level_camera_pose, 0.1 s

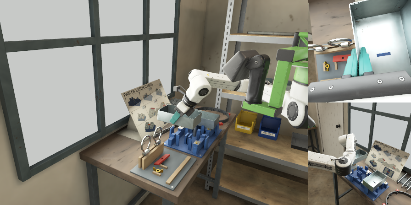R 107 448 987, -46 85 27, 52 1 85, 7. Base. Camera 630, 1 34 94, 100 -2 0
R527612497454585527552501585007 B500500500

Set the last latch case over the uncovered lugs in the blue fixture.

R536616504455585528552500585000
